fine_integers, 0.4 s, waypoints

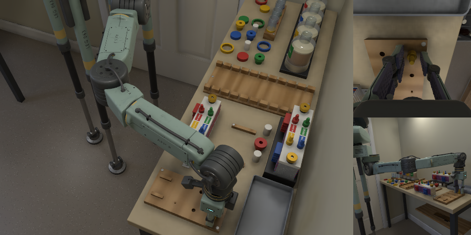R 848 -217 39, 0 0 -100, 44 -90 0, 30. Base. Camera 1058 -512 889, -48 40 -78, 65 76 -1
84782,-21696,3880,-30563,-7078,7,2981,0,0,0

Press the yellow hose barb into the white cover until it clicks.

84843,-21734,3776,-30679,-7111,13,0,-6,5,0
